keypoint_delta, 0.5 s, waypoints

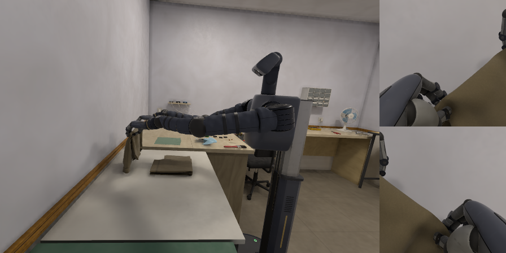R -354 290 1247, -50 83 -22, -80 -55 -24, 0, tips 21 46 121, 17 62 126, 3 56 125, -13 52 122, -27 53 109. L -341 289 1054, -52 84 17, 83 54 -14, 2, tips 19 -45 121, 24 -63 127, 5 -61 126, -13 -55 123, -28 -55 110. Base. Camera 532, 1 20 98, 100 -6 0

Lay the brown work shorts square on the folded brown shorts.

R576540506494496498495496499t499525485i503476490m501491495r500500500 L576540503490495502498499500t501476487i497523491m500512495r500502499 B500500500
